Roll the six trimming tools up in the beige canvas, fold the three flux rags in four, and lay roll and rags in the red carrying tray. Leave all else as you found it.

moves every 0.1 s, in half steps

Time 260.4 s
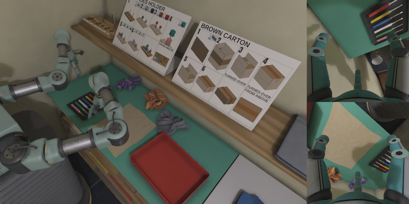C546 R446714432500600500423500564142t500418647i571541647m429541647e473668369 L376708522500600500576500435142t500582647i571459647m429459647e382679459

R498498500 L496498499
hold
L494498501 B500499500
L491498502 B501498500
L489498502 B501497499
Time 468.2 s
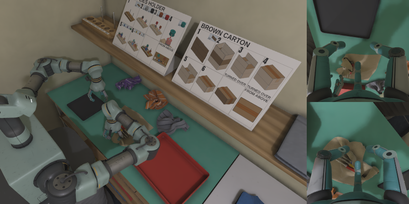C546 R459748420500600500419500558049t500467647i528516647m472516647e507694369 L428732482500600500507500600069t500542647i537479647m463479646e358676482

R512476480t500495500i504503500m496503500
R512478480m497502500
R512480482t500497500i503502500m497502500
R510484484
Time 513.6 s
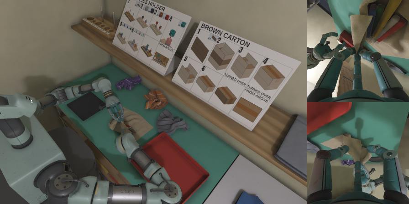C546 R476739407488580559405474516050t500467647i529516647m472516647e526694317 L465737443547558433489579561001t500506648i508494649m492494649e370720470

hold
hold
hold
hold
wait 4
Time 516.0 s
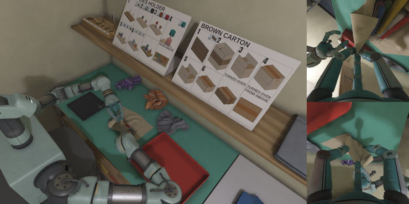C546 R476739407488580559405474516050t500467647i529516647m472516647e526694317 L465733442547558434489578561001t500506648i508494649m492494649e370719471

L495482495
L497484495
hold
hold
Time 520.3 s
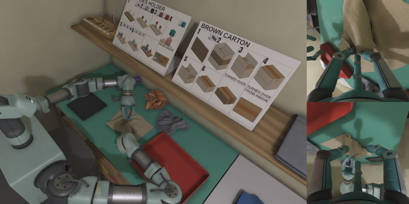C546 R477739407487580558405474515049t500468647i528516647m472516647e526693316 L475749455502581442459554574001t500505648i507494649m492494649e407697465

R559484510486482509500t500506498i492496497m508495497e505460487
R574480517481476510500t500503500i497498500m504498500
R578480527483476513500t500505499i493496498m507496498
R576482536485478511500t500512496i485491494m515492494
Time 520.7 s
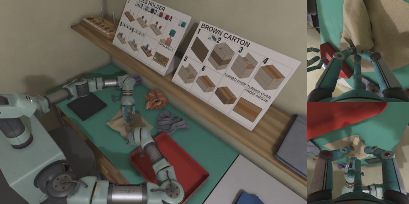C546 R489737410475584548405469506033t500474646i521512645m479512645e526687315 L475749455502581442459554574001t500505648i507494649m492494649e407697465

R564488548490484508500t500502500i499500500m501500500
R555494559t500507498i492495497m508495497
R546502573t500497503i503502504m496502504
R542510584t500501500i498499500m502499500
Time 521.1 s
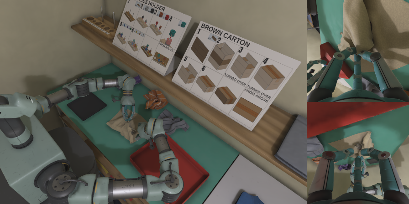C546 R497737418470585544406466502019t500480645i515508644m486508644e526685322 L475749455502581442459554574001t500505648i507494649m492494649e407697465

R536518593t500511496i486492493m514492493
R529522596t500503501i498499501m502499501
R519526594
R513526586t500498503i505503505m495503505
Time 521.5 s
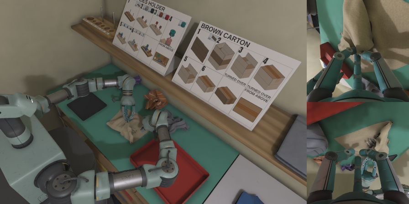C546 R503741435470585543406466502014t500483646i512507645m488507645e523687337 L475749455502581442459554574001t500505648i507494649m492494649e407697465

R502526576t500502499i498499499m502499499
R492524566t500510495i488493493m512493493
R483526560t500501499i498499499m502499499
R476526558t500504499i495497498m505497498
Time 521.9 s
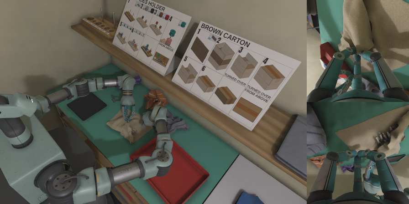C546 R503745446470585543406466502004t500488644i508504643m493504643e519690349 L475749455502581442459554574001t500505648i507494649m492494649e407697465

R472528557t500507497i490495494m510495494
R468528555t500509496i488494493m512494493
R470528547t500495503i507505504m493505504
R471526539
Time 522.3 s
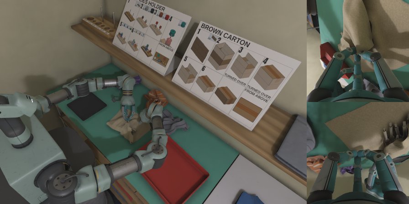C546 R498750455470585543406466502004t500489644i508504644m492504644e514693358 L475749455502581442459554574001t500505648i507494649m492494649e407697465

R480524527t500495503
R487520516
R493518505
R496516501
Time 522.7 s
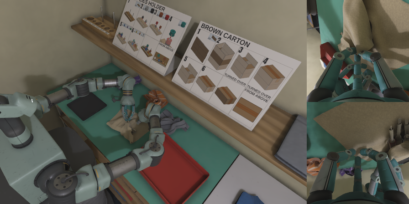C546 R496754458470585544406466502014t500485647i513507646m487507646e511695362 L475749455502581442459554574001t500505648i507494649m492494649e407697465

R498516498
R498514498
R498512498
R498508498
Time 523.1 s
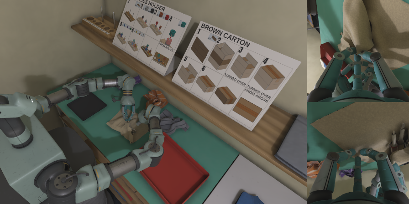C546 R496757458471585544406466502014t500485647i513507646m487507646e511697362 L475749455502581442459554574001t500505648i507494649m492494649e407697465

hold
R498500498
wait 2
L498504500
Rt500498501 L500510500
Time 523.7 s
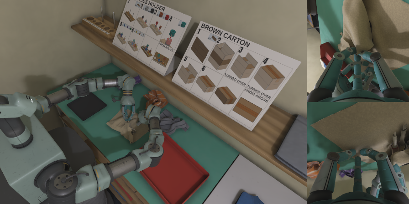C546 R496757458471585544406467502013t500486646i513507646m487507646e510697362 L475750455502581442459554574001t500505648i507494649m492494649e407697465

L500520500
L500524500
L498526500
L498522498
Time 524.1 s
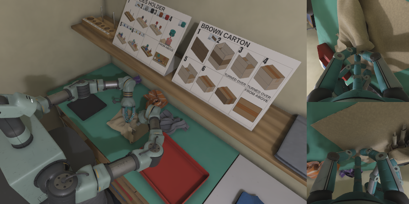C546 R496757458471585544406467502013t500486646i513507646m487507646e510697362 L475754456502581442459554574001t500505648i508494649m492494649e408698464

L497518495
Rt500497501 L495512493
L492508488
L487506485
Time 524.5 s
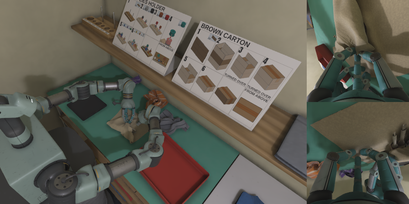C546 R496757459471585544406467502013t500486646i513507646m487507646e510697362 L475756455502581442459554574001t500505648i507494649m492494649e408700464

Rt500497502 L485502483
L486500481
L486498481
L486500481
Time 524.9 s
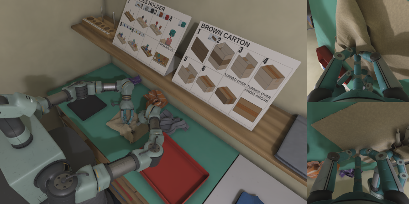C546 R496757458471585544406467502013t500486647i513507646m487507646e510697362 L473757452502581442459554574001t500505648i507494649m492494649e405702465

L486500481
Rt500496501 L488500481
L490498481
L491498486
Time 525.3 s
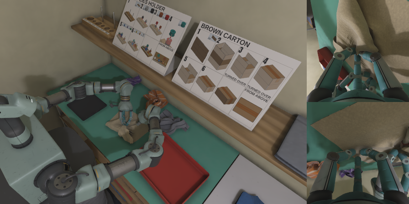C546 R496757458471585544406467502014t500485646i513507646m487507646e510697362 L471757450502581442459554574001t500505648i507494649m492494649e402703467

hold
L495500493
hold
hold
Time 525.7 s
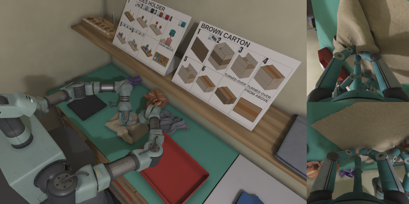C546 R496757458471585544406466502014t500485646i513507646m487507646e510697362 L471757449502581442459554574001t500505648i507494649m492494649e401704467

Rt500496502
hold
L497500495
L495500493
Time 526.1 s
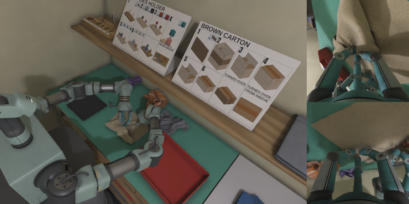C546 R496757458471585544406466502014t500485647i513507646m487507646e510697362 L471757449502581442459554574001t500505648i507494649m492494649e401704467

L492500488
L491500486
L490500481
L488500481
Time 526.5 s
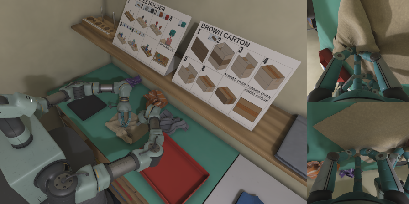C546 R496757458471585544406466502014t500485647i513507646m487507646e510697362 L470757448502581442459554574000t500505648i507494649m492494649e399704468

L488500481i465522467e492516498
L489500483
L490500488
L494500491
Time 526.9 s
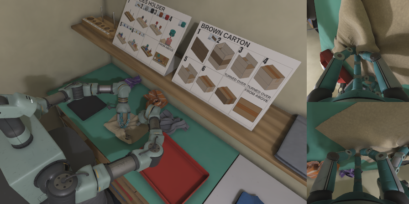C546 R496757458471585544406467502014t500485647i513507646m487507646e510697362 L468757446502581442459554574001t500505648i507494649m492494649e397706468

hold
hold
hold
hold
L498500498
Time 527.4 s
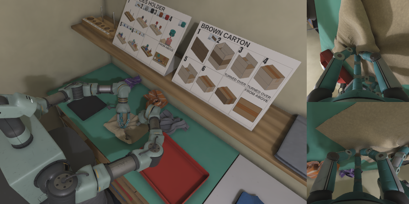C546 R496757458471585544406466502014t500485647i513507646m487507646e510697362 L468757446502581442459554574000t500505648i507494649m492494649e397707468

hold
L500498500
hold
L500496500
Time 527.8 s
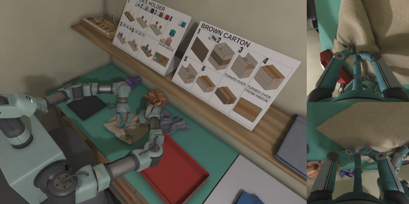C546 R496757458471585544406467502014t500485647i513507646m487507646e510697362 L468757446502581442459554574000t500505648i507494649m492494649e397706468

Rt500496502
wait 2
Lt500473481i468520471m532520471
Lt500488490i482512485m518512485
Lt500505497i500502495m500501495
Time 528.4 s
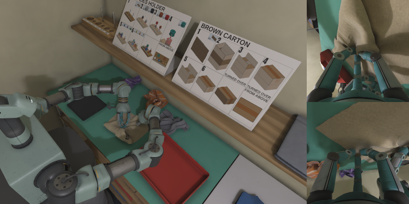C546 R496757458471585544406467502014t500485647i513507646m487507646e510697362 L468756446502581442459554574001t500506648i508494649m492494648e397706468

Lt500511499i507497498m493497498
Lt500512500i508496499m493496499
Lt500510501m493496501
Lt500503501i503498501m497498501
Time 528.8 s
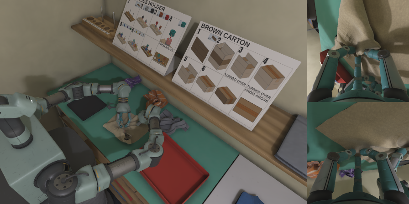C546 R496757458471585544406466502014t500485647i513507646m487507646e510697362 L468756446502581442459554574018t500517646i514492646m485492646e397706468

Lm500500501
Lt500498499i497502498m504502498
Rt500495501 Lt500493497i491506496m509505496
Lt500492497i490506495m510506495
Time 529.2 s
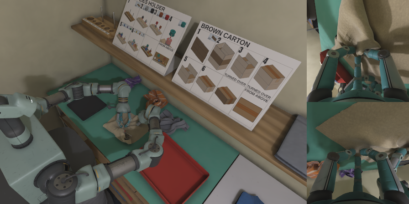C546 R496757458471585544406467502014t500485647i513507646m487507646e510697362 L468756446502581442459554574015t500516646i514492645m487492646e397706468

Lt500495498i494504497m506504497
L498498498t500499500i498501500m501501500
Rt500496502 Lt500501501i500499501m500500501
Lt500502501i502498501m498499501
L498496500i502498501m498499501
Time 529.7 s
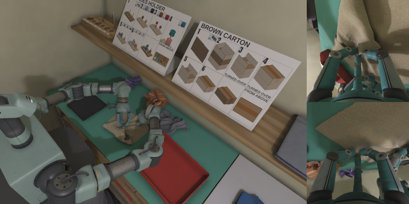C546 R496757458471585544406466502014t500485646i513507646m487507646e510697363 L468757446502581442459554574006t500513645i509495644m491495644e397706468

L500492500t500501501i502499501m498499501
Rt500496502 L499486504t500502501i502499501m498498501
L501482506t500504501i504498502m496497502
L500478510t500505501i506497502m495497502
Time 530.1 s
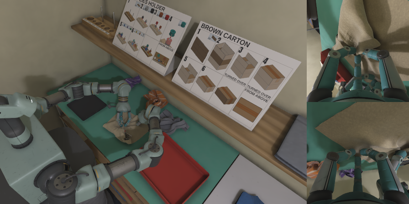C546 R496757458471585544406466502014t500485646i513507646m487507646e510697362 L468755447502581442459554574013t500516646i512493646m488493646e398705468

L500476512t500505500i506497501m494497501
Rt500496502 L497474514t500503500
L496472518t500503500i503498500m497498500
L497468524
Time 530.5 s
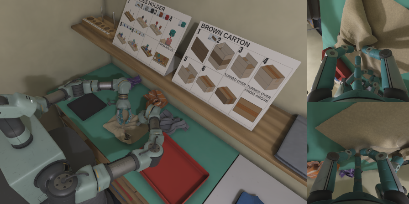C546 R496757458471585544406466502014t500485647i513507646m487507646e510697362 L468751450502581442459554574024t500520646i517490646m483490647e398702469

L496464530t500502500i502498500m498499500
L493464533
L492464537t500502500i502499500m498499500
L491468535
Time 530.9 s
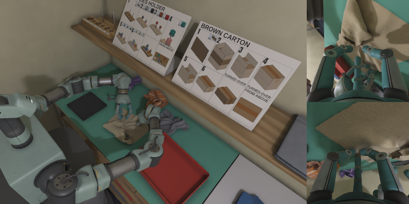C546 R496757458471585544406466502014t500485647i513507646m487507646e510697362 L468746456502581442459554574028t500522646i519489646m481489647e398698470

L493472533500500498500t500502500i502499500m498499500
L492478531503502496500
L492482529507504495500t500502500i502499500m498499500
L492484527512506492500
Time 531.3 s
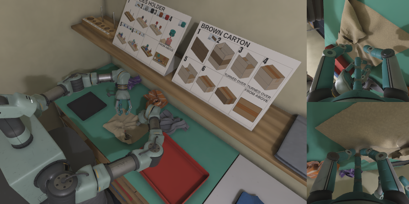C546 R496757458471585544406466502014t500485647i513507646m487507646e510697362 L467742461503582443461553575033t500525646i521488646m479488647e398694471

L491484525515506489500t500502500m498499500
L491484523520508484500
L492484521523512480500i501499500
L492488521527514477500t500501500
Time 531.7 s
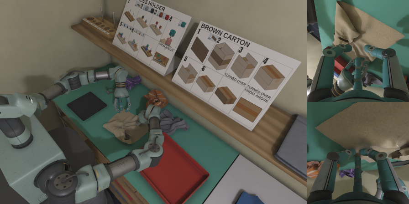C546 R496757458471585544406467502014t500485647i513507646m487507646e511697362 L466740465508588452470548582036t500526646i522487647m478487647e394692473

L492488519530516476500t500502500i502499500m499499500
L490490518532516474500
L490492516532516472500m498499500
L491494512530516476500
